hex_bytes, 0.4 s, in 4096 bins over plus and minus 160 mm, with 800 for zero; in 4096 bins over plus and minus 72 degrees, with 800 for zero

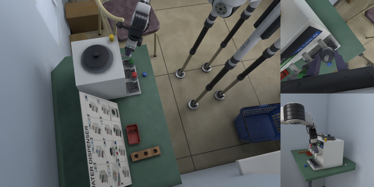R -13 948 594, -20 98 -4, 25 9 96, 37. Base. Camera 1121, 5 94 35, 100 -5 0

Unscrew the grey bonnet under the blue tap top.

7F78097FD8027F52BBC01800800800
